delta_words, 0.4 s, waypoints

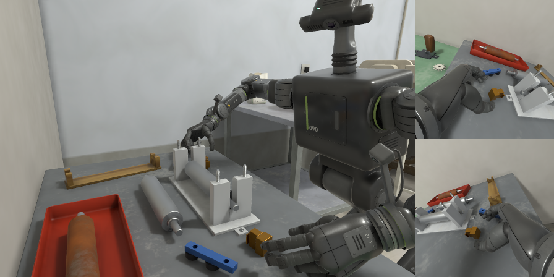R -25 291 905, 18 54 -82, -97 -2 -23, 61, tips 15 9 124, 23 84 126, 7 84 125, -10 41 66, -21 39 60. L 128 294 400, -57 53 62, 74 2 67, 60, tips 15 -9 124, 23 -84 126, 6 -85 126, -10 -40 66, -21 -39 59. Base. Camera 340, 0 27 96, 100 0 0

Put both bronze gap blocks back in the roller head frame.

R down 4 near 3 tipaway 0t500499500i500500500r500500500l500500500 L right 0 tipaway 0t500501500i500500500m500500500r500500500l501500500 B500500500
